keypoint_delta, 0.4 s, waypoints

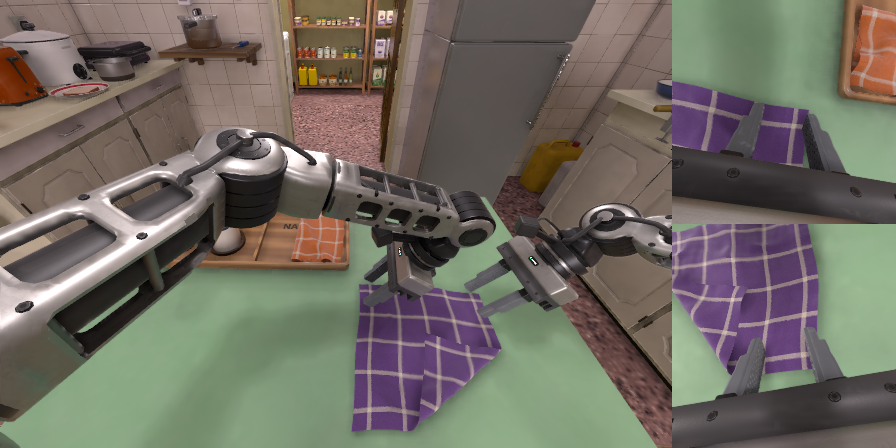R 258 410 261, -65 76 -4, -4 1 100, 43. L 66 409 281, -52 85 6, 11 0 99, 43. Base. Camera 452, 0 67 75, 100 0 0

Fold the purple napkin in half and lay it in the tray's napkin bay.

R501530500500500500500500500 L500530499500500500500500500 B500500500
